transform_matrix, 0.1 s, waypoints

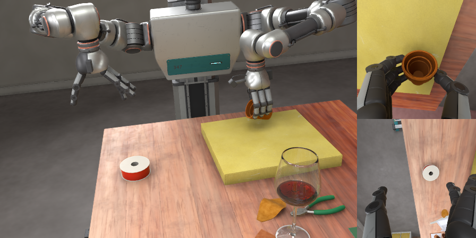R 575 -345 247, 0 0 -100, 0 100 0, 126, tips 0 -76 145, 23 103 129, 0 74 147, -23 103 129. L 473 157 103, 0 5 -100, -99 -13 0, 52, tips 0 40 145, 23 -32 147, 0 -29 147, -23 -23 146. Camera 1636 -146 687, -89 2 -45, 7 99 -8
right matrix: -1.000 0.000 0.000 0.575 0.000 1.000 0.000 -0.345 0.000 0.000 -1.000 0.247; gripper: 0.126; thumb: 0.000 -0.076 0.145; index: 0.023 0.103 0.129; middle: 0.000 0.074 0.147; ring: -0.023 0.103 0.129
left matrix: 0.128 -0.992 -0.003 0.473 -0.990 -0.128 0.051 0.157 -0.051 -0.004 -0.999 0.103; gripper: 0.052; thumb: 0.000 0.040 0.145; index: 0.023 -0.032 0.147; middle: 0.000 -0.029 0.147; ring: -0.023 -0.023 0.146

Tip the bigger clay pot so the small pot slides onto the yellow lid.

right matrix: -1.000 0.000 0.001 0.575 0.000 1.000 0.000 -0.345 -0.001 0.000 -1.000 0.247; thumb: 0.000 -0.075 0.145
left matrix: 0.124 -0.992 -0.004 0.473 -0.991 -0.124 0.042 0.157 -0.042 -0.001 -0.999 0.104; gripper: 0.037; thumb: 0.000 0.020 0.141; index: 0.023 -0.020 0.145; middle: 0.000 -0.017 0.144; ring: -0.023 -0.013 0.144
